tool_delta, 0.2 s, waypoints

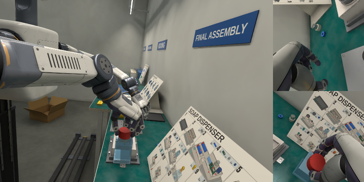R -6 245 468, -3 99 14, 98 0 20, 32, tips 15 22 124, 24 69 125, 6 70 125, -11 43 55, -22 42 50. L 86 358 897, 39 90 19, -47 2 88, 21, tips 15 -22 124, 15 -71 125, 6 -43 74, -9 -40 66, -21 -39 59. Base. Camera 447, 3 22 97, 99 -12 0

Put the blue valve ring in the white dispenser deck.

R500500500500500500486t502523494i498489497m500488496r500500500l500500500 L502448502504500509501t500500500i500500500m500500499r500500500l500500500 B500500500
